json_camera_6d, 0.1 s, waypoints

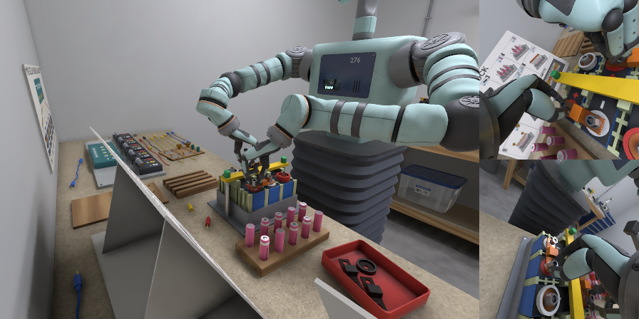R 20 13 715, -2 94 34, 99 -2 12, 1, tips 12 30 103, 13 51 105, 6 37 55. L 37 54 607, -2 94 34, 99 -2 12, 3, tips 12 -27 104, 13 -49 105, 6 -37 54. Base. Camera 378, 2 -94 -34
{"right": {"position": [0.020, 0.013, 0.715], "rotation": [-0.122, -0.339, 0.933, 0.992, -0.024, 0.121], "gripper": 0.001, "thumb": [0.012, 0.030, 0.103], "index": [0.013, 0.051, 0.105], "middle": [0.006, 0.037, 0.055]}, "left": {"position": [0.037, 0.054, 0.607], "rotation": [-0.123, -0.340, 0.932, 0.992, -0.024, 0.122], "gripper": 0.003, "thumb": [0.012, -0.027, 0.104], "index": [0.013, -0.049, 0.105], "middle": [0.006, -0.037, 0.054]}, "base": [0.000, 0.000, 0.000]}

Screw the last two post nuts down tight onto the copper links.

{"right": {"position": [0.019, 0.013, 0.714], "rotation": [-0.119, -0.339, 0.933, 0.993, -0.026, 0.117], "gripper": 0.000, "thumb": [0.014, 0.041, 0.100], "index": [0.015, 0.040, 0.101], "middle": [0.006, 0.037, 0.053]}, "left": {"position": [0.037, 0.054, 0.607], "rotation": [-0.121, -0.337, 0.934, 0.993, -0.025, 0.119], "gripper": 0.001, "thumb": [0.013, -0.035, 0.102], "index": [0.013, -0.045, 0.104], "middle": [0.006, -0.037, 0.053]}, "base": [0.000, 0.000, 0.000]}
